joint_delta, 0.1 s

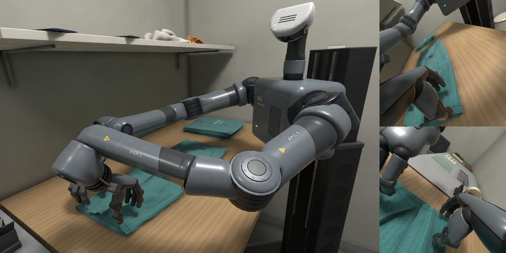R joints 75 18 -59 53 74 -55 -6, 732 51 847, 0 0 -100, 65 76 0, 51, tips 17 13 124, 27 80 125, 6 81 125, -16 81 121. L joints 62 39 -38 65 102 -103 -85, 611 167 860, -1 -1 -100, 52 85 -1, 52, tips 17 -13 124, 27 -80 124, 6 -81 124, -16 -81 121. Torso joints 552. Base. Camera 499 672 1251, -13 -94 -31, -99 14 -3

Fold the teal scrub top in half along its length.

R500499500499500501499501t500500500i500500501m500500500r500500500 L524464482450487480446501t500500500i500500500m500500500r500500500 B500500500
